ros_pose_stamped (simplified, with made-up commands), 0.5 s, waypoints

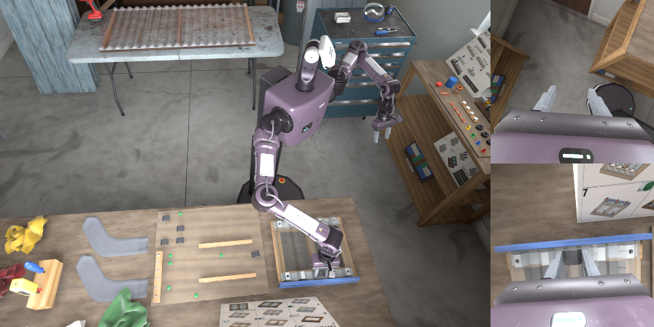R 591 -366 96, 20 -16 -97, -61 -79 1, 37. L 356 387 204, 35 -12 -93, -34 -94 -1, 62. Base. Camera 612 -854 1404, -42 39 -82, 67 75 2
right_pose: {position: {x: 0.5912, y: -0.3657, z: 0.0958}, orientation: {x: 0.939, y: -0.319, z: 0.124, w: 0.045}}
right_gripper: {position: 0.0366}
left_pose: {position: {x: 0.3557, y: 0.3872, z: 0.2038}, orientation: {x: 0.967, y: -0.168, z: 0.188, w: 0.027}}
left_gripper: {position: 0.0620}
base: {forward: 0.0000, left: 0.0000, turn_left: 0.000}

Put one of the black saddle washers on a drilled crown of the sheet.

right_pose: {position: {x: 0.5921, y: -0.3647, z: 0.0907}, orientation: {x: 0.940, y: -0.315, z: 0.122, w: 0.041}}
right_gripper: {position: 0.0272}
left_pose: {position: {x: 0.3556, y: 0.3869, z: 0.2039}, orientation: {x: 0.967, y: -0.168, z: 0.188, w: 0.027}}
